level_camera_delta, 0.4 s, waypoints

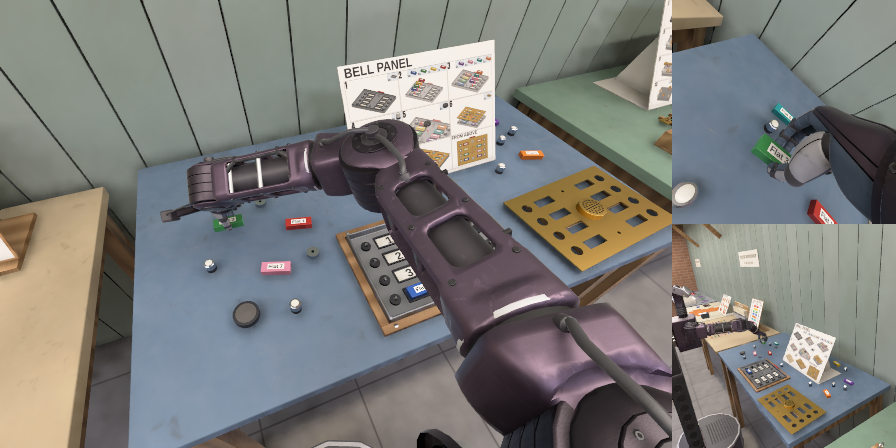R -228 499 441, 1 100 0, -31 0 95, 19, tips 13 24 104, 20 55 105, 5 56 105, -8 34 48, -18 34 44. Base. Camera 562, 0 76 65, 100 0 0

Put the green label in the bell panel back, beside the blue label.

R653493463497497496486t501514496i499494498m500494498r500500500l500500500 B500500500
